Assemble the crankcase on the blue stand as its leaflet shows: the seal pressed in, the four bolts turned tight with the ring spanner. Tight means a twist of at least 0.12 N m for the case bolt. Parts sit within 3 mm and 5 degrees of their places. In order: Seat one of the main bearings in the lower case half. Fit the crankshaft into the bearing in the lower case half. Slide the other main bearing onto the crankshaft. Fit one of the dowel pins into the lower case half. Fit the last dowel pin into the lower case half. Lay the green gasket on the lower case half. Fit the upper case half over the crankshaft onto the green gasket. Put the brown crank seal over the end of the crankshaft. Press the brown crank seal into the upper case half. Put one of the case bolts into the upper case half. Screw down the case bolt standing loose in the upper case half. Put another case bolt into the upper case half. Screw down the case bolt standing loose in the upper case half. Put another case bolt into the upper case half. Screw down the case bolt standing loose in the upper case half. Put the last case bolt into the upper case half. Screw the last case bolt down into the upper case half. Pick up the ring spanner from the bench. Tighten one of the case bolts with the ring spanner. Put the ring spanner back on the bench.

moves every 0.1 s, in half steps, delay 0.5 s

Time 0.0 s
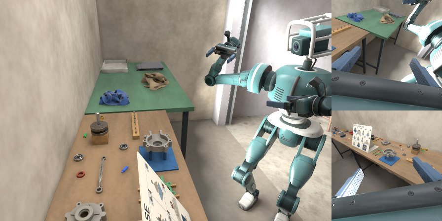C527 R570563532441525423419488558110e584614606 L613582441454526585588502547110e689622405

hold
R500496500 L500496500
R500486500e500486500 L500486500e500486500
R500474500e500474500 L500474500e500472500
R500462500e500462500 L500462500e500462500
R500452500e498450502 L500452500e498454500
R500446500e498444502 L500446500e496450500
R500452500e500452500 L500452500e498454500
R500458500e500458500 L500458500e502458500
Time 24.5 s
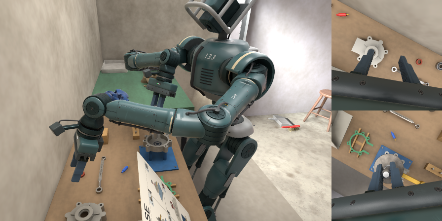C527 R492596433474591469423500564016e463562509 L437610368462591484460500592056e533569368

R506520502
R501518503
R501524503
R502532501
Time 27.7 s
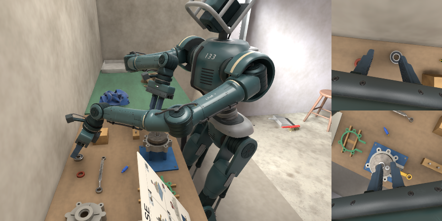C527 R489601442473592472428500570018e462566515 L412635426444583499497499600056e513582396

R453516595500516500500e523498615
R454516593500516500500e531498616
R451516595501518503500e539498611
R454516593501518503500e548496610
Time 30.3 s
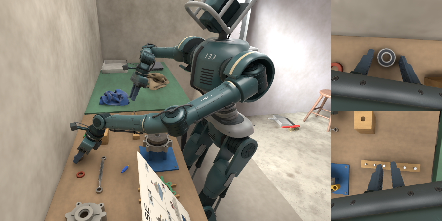C527 R460610500463591482457500590018e476566585 L410648432442581501502500600056e511588407

L500500500500500500490
hold
hold
hold
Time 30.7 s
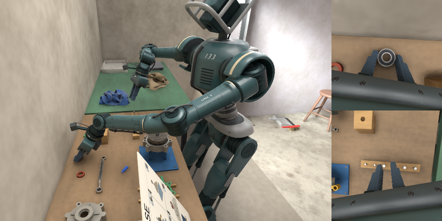C527 R460610500463591482457500590018e476566585 L410648432442581501502500600039e511588407

hold
L500476500
L500448500
L496416499
L496398500
L495388502
L495388502
L493388501
L494386500
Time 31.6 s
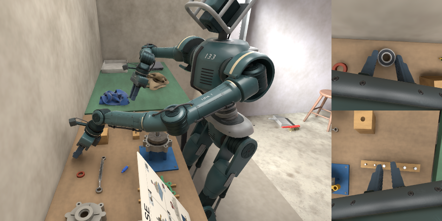C527 R460610500464591482457500590018e476566585 L410641432442581501502500600039e511586405

L495388502
L495388502
L493388501
L493386501
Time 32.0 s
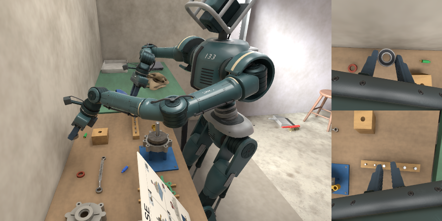C527 R460610500463591482457500590018e476566585 L409617432442581501502500600039e509576400

L496388500
L496388500
L494388500
L495396502
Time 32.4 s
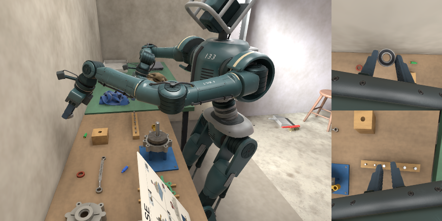C527 R460610500463591482457500590018e476566585 L408593432442581501502500600039e507564401

L501444503501502503500
L506504500
L508564497500500500500
L511598500
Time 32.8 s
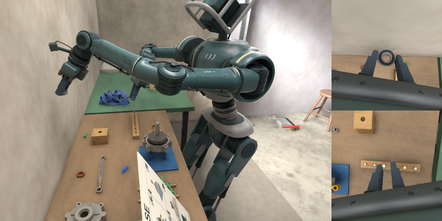C527 R460610500463591482457500590018e476566585 L406570433442581501502500600039e505550405

L514612502
L514612502
L514612502
L514612502
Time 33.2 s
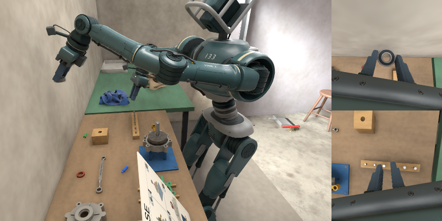C527 R460610500463591482457500590018e476566585 L407562433441581502503500600039e505543409

L513612501
L513612501
L515612500500502500500
L521604502
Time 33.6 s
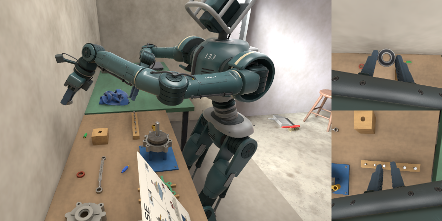C527 R460610500463591482457500590018e476566585 L410585433441581501502500600039e507556400

L547572502
L575530502
L594492501500502500500
R500500500 L602468504
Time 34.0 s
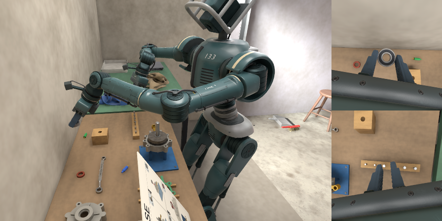C527 R460610500463591482457500590018e476566585 L412609433441581501502500600039e510569396

L604456503501502498500
L604456503
L605458501
L607460502
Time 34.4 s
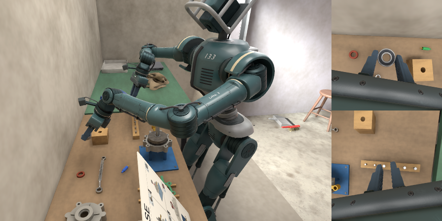C527 R460610500464591482457500590018e476566585 L424621434441581502503500600039e516578390

L607462502500502500500
L607462502
L607462502
L606464504499502497500e533478472
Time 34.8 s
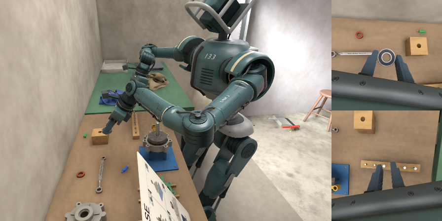C527 R460610500464591482457500590018e476566585 L446613435441581503505499600039e526578377

L607468502e532476474
L594472501
L556484501
L517494500
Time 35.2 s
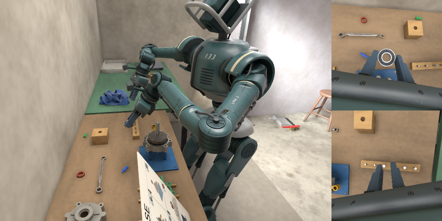C527 R460610500464591482457500590018e476566585 L469606435441580504506499600039e535576368

hold
hold
hold
hold
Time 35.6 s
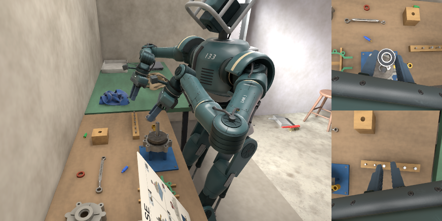C527 R460610500463591482457500590018e476566585 L489600436441581504507500600039e542572363

L502500501500520500500
L508502501500540500500
L518504499500562500500
L523506501502574501500
L521504502502566501500
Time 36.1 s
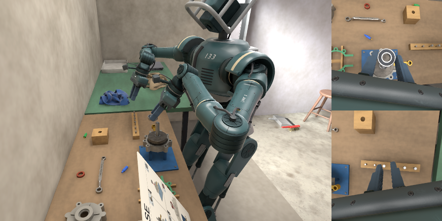C527 R460610500463591482457500590018e476566585 L490599436442581504507500600039e542572363

L514502502500548500500
L506502500499526502500
hold
L502500501500502500500
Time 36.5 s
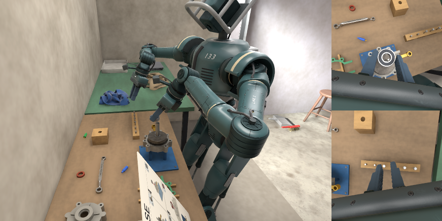C527 R460610500463591482457500590018e476566585 L492600436447582523539500592039e552571358

hold
hold
L498508499
L498518499
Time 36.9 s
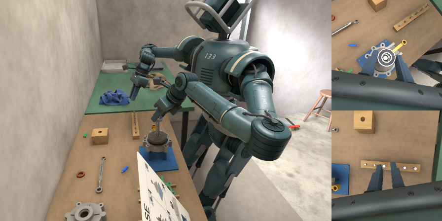C527 R460610500464591482457500590018e476566585 L495601436455581538564500577039e562570355

L500528500
L500534500
L500542500498500499500e504512501
L503556499e506516502
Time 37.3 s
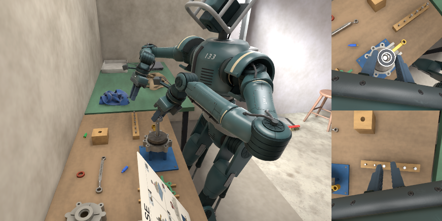C527 R460610500463591482457500590018e476566585 L495601436455581538564500577039e562570355

L501564498e505522504
L503562499
L503552499
L503542499
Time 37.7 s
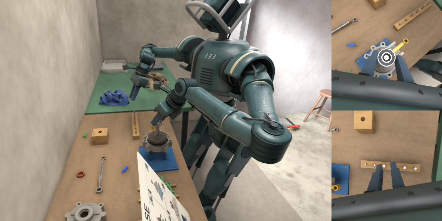C527 R460610500463591482457500590018e476566585 L495606436454580538564500576039e563572355

L503530499
hold
hold
hold
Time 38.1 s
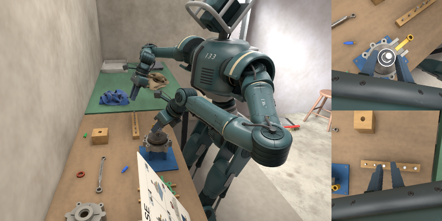C527 R460610500463591482457500590018e476566585 L495614436454580538565501576039e565575355

L501508498
L501502498500500496510
L501500498500500496508
hold
hold
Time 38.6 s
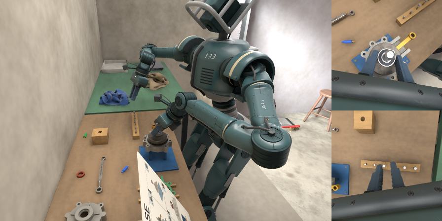C527 R460610500463591482457500590018e476566585 L495617436454580538564501576039e566576356

L500498500498500499500
L500490500492498493500
L499482502486500481475
L499490502470500462500
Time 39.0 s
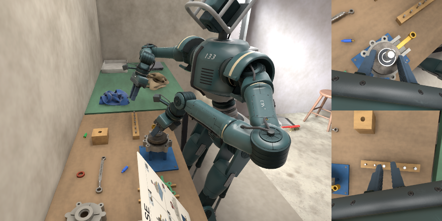C527 R460610500463591482457500590018e476566585 L495617436456581538564499576047e565576356

L502500501455500445500
L503504499451500444500e361466562
L503504499459500453500
L503512497474500472500
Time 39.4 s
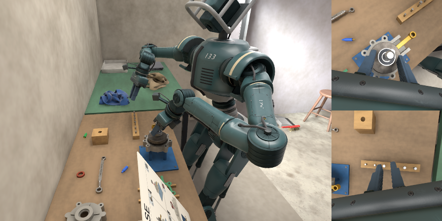C527 R460610500463591482457500590018e476566585 L495616436459584535564500577042e563576356

L503520499
L501524498
L501534498
L501540498
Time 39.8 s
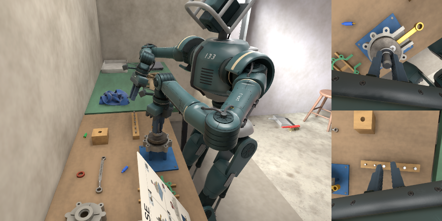C527 R460610500464591482457500590018e476566585 L495615436492599507564500577022e538571365

L501538498
L501540498501500498500
hold
hold
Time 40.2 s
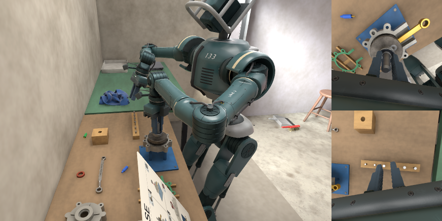C527 R460610500463591482457500590018e476566585 L495617436500600499564501577022e531569370

hold
R498510488502506494500 L503518499
R501522477504510491500 L501492498
R506534464504514484500 L501452498
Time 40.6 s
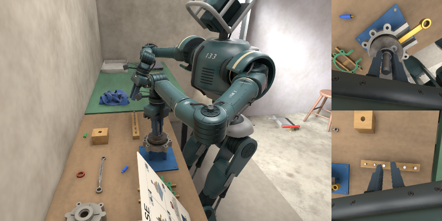C527 R460610500463591482457500590018e476566585 L495618436500600500564500577022e531570370

R513542456506518479500 L499414497501500503540
R515548452507520477500 L487408484502496505540
R514550450505522476500 L470424462504490506540
R514550450506522474500 L454456436504486510533
R516550450506520474500 L444484419506482513500
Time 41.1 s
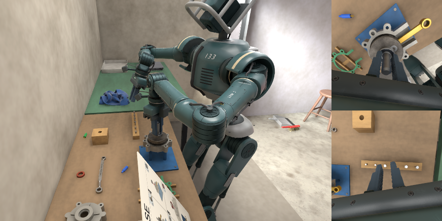C527 R460612498466593484460501592018e474568581 L495618436501600499564500577022e531570370

R515552448507520477500 L438498413507480516500
R514552450506520481500 L436500414508480516500
R509544467503514486500 L436500414508480518500
R504532484501506492500 L436500412506480517500
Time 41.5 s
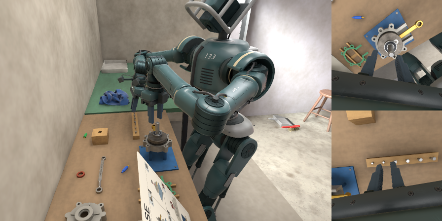C527 R463622488479598492474502596018e467574567 L492601432498600501562500579044e531562368

R501518496500502496500 L438500413507480516500
L438500413507480516500
L436500412506480517500
L438498413506480517500
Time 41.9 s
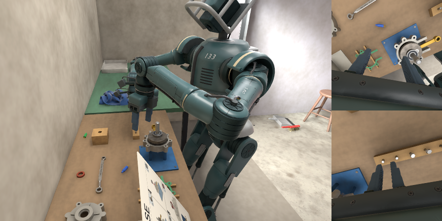C527 R466633478496600500489500599018e464581553 L480598414487599505550502587068e541562362

L440498413507480516500e503498499
L442498419507480516500
L451498435504484512500
L466500456503490510500
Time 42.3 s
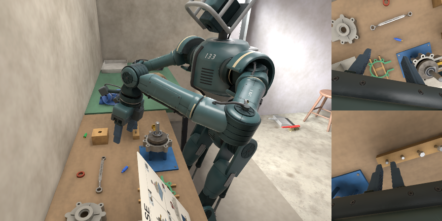C527 R466637476500600500492500600018e464583551 L466598396475596508537502593068e546563360

L483500478
hold
L497500501500498500500
L499500502
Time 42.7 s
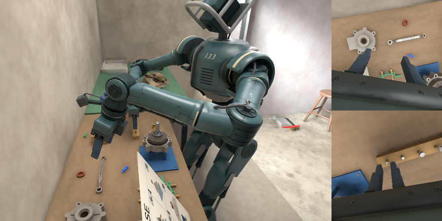C527 R466637476500600500492500600018e464583551 L454597378463592508523500597068e546564360

L500500500500500500500
hold
hold
R502516501
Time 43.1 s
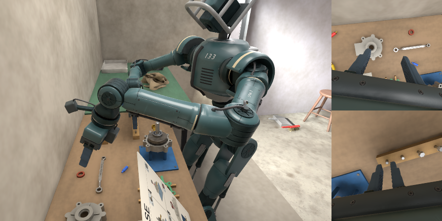C527 R466637476500600500492500600018e464583551 L449597371459591508518500598068e545564360

R504532500
R506538500
R502530501
R500518500
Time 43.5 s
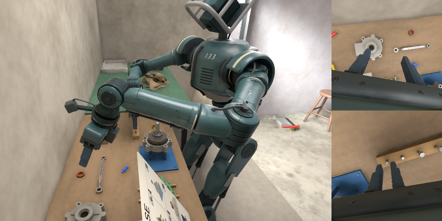C527 R466637476500600500492500600018e464583551 L449597372459591507518500598068e545564360

hold
hold
R500500500500500500482
hold
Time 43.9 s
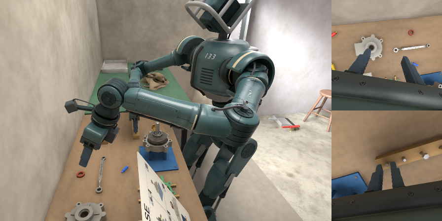C527 R467642476500600500492500600018e465585551 L449597372459591508518500598068e545564360

hold
hold
hold
hold
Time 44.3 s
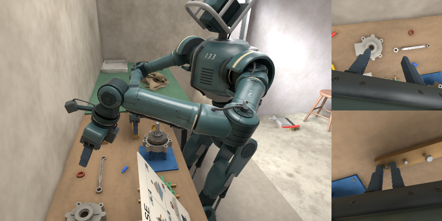C527 R467644476500600500492500600018e466586551 L449597372459591508518500598068e545564360

R500476500
R503450497
R517426483
R535416467
R547416452
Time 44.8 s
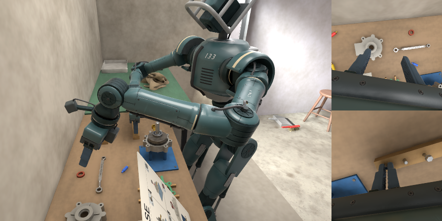C527 R467644476500600500492500600007e466586551 L449597372459591508518500598068e545564360

R555422444e482464426
R560428438e482448422
R563432435e487434415
R569448431e496436408
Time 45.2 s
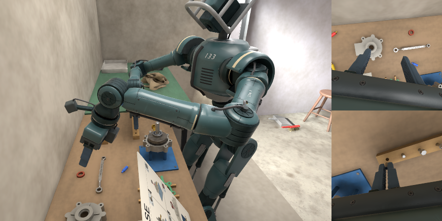C527 R469635474500600500492500600007e464583550 L449597372459591508518500598068e545564360

R573466426
R576486423
R576502423
R574522424
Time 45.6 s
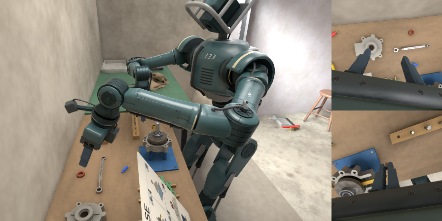C527 R480618463500600500492500600007e460575535 L449597372459591507518500598068e545564360

R566538432
R544546455
R520546478
R504530495 L499500502
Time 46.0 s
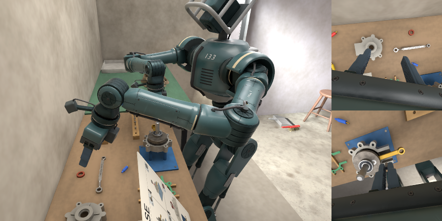C527 R495610448500600500492500600007e462566514 L449597372459591508518500598068e545564360

hold
hold
hold
R499506502
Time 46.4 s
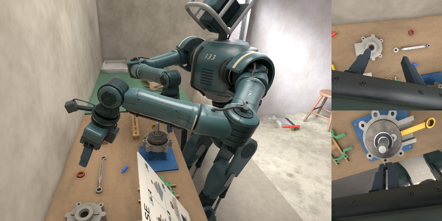C527 R508617434500600500492500600007e469569498 L449597371459591508518500598068e545564360

R499514502
R499518502
R500516500
R500514500
R500514500
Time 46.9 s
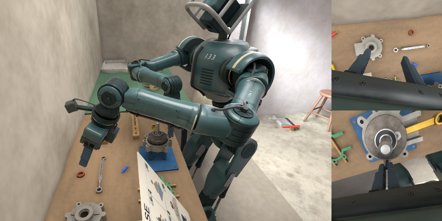C527 R509621434500600500492500600007e470571498 L449597372459591508518500598068e545564360

hold
hold
hold
R500504500
